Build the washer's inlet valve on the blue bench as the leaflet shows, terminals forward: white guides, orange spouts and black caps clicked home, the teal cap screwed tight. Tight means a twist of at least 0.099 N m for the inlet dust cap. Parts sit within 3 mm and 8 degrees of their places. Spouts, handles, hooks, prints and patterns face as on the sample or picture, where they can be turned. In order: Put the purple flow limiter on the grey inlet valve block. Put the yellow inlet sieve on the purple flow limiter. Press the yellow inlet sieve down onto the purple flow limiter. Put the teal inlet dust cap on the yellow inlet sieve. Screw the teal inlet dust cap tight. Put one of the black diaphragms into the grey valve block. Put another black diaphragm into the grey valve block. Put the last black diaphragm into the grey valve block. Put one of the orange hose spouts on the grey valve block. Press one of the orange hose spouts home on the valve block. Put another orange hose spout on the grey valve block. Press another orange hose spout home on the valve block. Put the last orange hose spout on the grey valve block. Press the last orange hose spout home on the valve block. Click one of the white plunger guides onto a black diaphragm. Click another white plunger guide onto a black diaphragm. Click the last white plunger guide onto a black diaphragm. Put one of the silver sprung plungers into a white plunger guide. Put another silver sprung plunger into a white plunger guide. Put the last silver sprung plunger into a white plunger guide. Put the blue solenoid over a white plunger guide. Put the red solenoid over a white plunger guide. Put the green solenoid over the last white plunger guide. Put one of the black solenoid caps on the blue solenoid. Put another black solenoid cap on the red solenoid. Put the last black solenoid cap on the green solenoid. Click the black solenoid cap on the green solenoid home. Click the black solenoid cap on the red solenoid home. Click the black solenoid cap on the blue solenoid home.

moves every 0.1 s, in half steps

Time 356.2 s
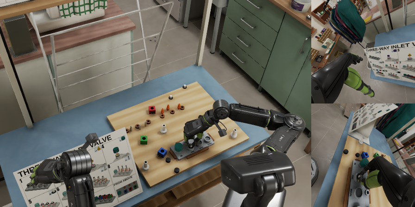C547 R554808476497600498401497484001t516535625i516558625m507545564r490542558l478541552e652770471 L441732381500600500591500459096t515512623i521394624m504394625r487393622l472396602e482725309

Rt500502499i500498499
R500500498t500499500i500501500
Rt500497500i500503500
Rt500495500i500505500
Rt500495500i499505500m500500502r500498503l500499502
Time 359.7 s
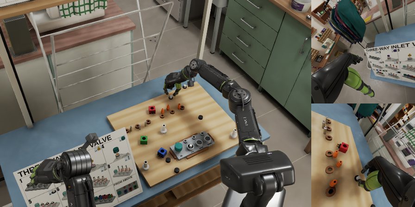C547 R534811557494600501402494518011t516529624i515566626m506543574r490541566l479539560e600756492 L440732381500600500591500459096t515512623i521394624m504394625r487393622l472396602e482725308

R501516496t499505500i500495500
R501514496
R501508496t499505500i500494500
Rt500505500i500494500
Rt500504500i500494500
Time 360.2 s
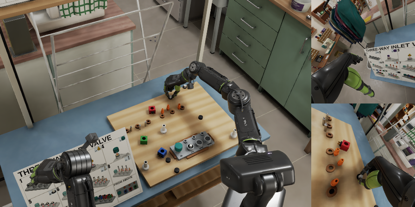C547 R534815557494600501402494518002t515535625i516559626m506543574r490541566l479539560e600758492 L441732381500600500591500459096t515512623i521394624m504394625r487393622l472396602e482725308

R503496496
Rt501504498i501495498m500500499r500500499l500500499
Rt501508497i501492497m500500497r500500497l500500497
hold
Rt501509498i501492498m500500497r500500497l501500497
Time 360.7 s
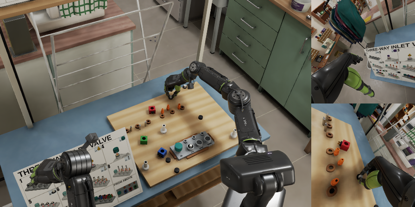C547 R534815557494600501402494518000t515535624i516557626m506543572r490540564l479539558e600758492 L440732381500600500591500459096t515512623i521394624m504394625r487393622l472396602e482725308

Rm500500497r500500497l501501497
Rm500500497
Rm500500497r500500497l500500498
Rm500500497r500501497l500500498
R501488496
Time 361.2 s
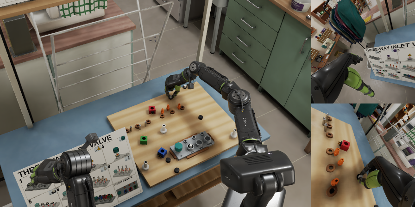C547 R534814557494600501402494518000t515535625i516557626m506544567r490541559l479540553e600758492 L441732381500600500591500459096t515512623i521394624m504394625r487393622l472396602e482725308

R501478496m500500497l500501499
R504462493
R505450487500498500500m500501498r500501499l500501499
R510450469500496500500
R519456449500492500500
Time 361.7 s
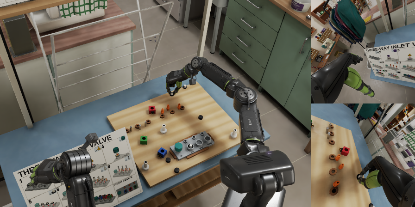C547 R535804553494600501401494516001t515535625i516557626m506545565r490542558l478541552e606754492 L440732381500600500591500459096t515512623i521394624m504394625r487393622l472396602e482725308

R530470424500490500500
R537482408500486500500
R540490396498484500500
R541494392498484498500
R541496392498484498500
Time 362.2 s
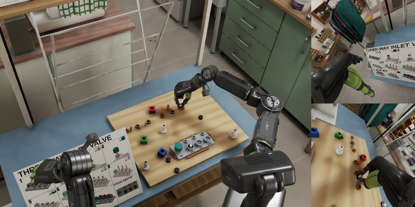C547 R545801528495600501400495503001t515535625i516557626m506545564r490542558l478541552e630759486 L441732381500600500591500459096t515512623i521394624m504394625r487393622l472396602e482725308

R541496390498482500500e566538465
R541494392498482500500e561544463
R541494392498482500500e552538464
R543496392498482500500
R543498392496484497500
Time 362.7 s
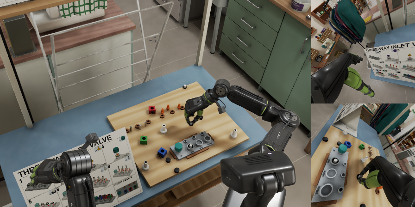C547 R556801500495600501401495488001t515535625i516557626m506545564r490542558l478541552e647769476 L441732381500600500591500459096t515512623i521394624m504394625r487393622l472396602e482725308

R539500400496484497500
R535504411498486500500
R526512432498488500500e531520468
R518518455498492500500e519518477
R509518475
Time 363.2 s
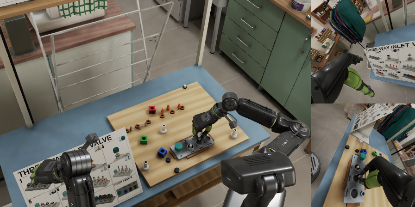C547 R563804482496600499403496478001t515535625i516557626m506545564r490542558l478541552e656774467 L441732380500600500591500459096t515512623i521394624m504394625r487393622l472396602e482725309

R502514490
R501508496
hold
hold
hold
R500498500500500502500
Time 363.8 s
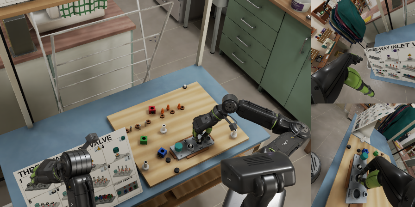C547 R564806482496600499403496478001t515535625i516557626m506545564r490542558l478541552e657775466 L441732380500600500591500459096t515512623i521394624m504394625r487393622l472396602e482725309

R502502500
R504504499499500504500
R504506499499500504500
R502506498
R500506498500500502500
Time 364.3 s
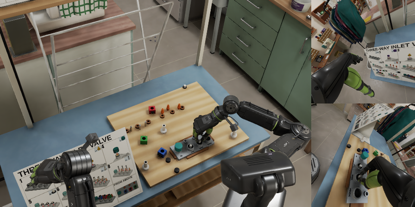C547 R564808482494600498403493478001t515535625i516557626m506545564r490542558l478541552e658776464 L441732381500600500591500459096t515512623i521394624m504394625r487393622l472396602e482725309

R500504498
hold
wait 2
Rt501504499i501496499
R500498498t501500500i500499500
Rt500498500i500502500
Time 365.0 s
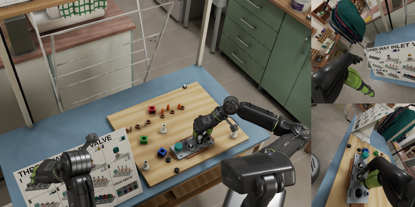C547 R564808482493600498403493478002t515535625i516558626m506545564r490542558l478541552e658776464 L441732381500600500591500459096t515512623i521394624m504394625r487393622l472396602e482725309

Rt500496500i500504500
Rt500493499i499508499m500500502r500500502l500500502
Rt500495499i499506499m500499505r500500503
R500490498t500498500i499503499m500500504r500499504l501498505
R500484502m500499506r500500504
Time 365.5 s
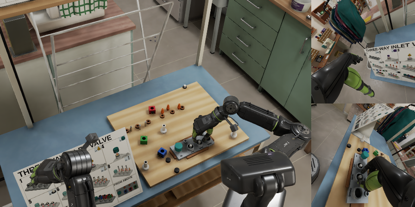C547 R564808482493600498403493478011t515528624i515565625m506544568r490542560l478540555e658776464 L441732381500600500591500459096t515512623i521394624m504394625r487393622l472396602e482725309

R499478516500506500500m500499505l500500503
R497478534500512498500t500499500r500500502l500500502
R494482560500520498500m500500502r500500502l500500502
R489492582500526498500e479492524
R488500596500532500500r500499501
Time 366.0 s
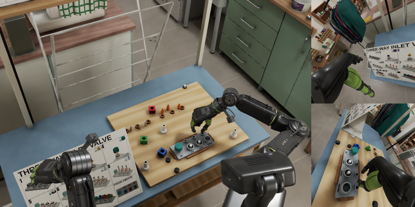C547 R563804495494600498401494491011t515528624i515565625m507543573r490542565l479539559e655773468 L441732381500600500591500459096t515512623i521394624m504394625r487393622l472396602e482725309

R487504602502534498500t500501500r500499501
R489506604502534498500
R488506606502534498500r500499501
R488506606502534498500
R489506604502534498500e459480532
